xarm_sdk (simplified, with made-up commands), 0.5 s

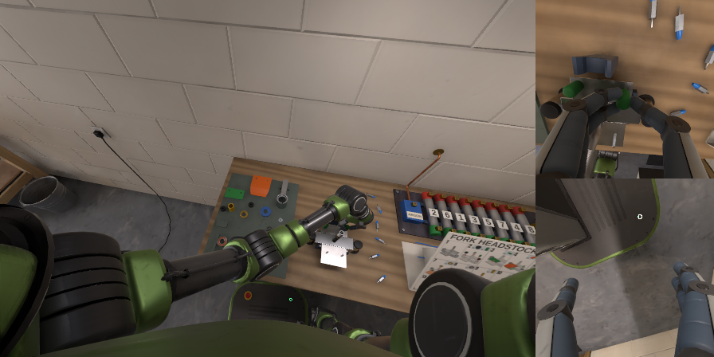R 32 -207 538, 8 -3 -100, 95 -29 9, 126, tips 0 -75 146, 12 74 147, -12 74 147. L 406 -301 916, -1 2 -100, -12 -99 -2, 9, tips 0 14 145, 12 -12 146, -12 -12 146. Base. Camera 100 4 1727, 53 5 -84, 8 -100 0
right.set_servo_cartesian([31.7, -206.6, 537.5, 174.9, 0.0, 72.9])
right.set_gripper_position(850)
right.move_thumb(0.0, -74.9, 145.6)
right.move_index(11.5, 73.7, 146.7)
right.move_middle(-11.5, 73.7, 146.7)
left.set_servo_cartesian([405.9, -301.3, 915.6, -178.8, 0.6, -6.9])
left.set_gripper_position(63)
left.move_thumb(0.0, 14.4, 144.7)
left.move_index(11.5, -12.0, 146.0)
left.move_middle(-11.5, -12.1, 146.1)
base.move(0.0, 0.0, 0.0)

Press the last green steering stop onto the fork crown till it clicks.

right.set_servo_cartesian([31.9, -206.8, 537.5, 174.9, 0.0, 72.9])
right.move_thumb(0.0, -74.8, 145.6)
left.set_servo_cartesian([407.4, -299.9, 912.5, -178.9, 1.1, -7.0])
left.set_gripper_position(0)
left.move_thumb(0.0, 4.1, 140.8)
left.move_index(11.5, -3.9, 143.0)
left.move_middle(-11.5, -3.9, 143.1)
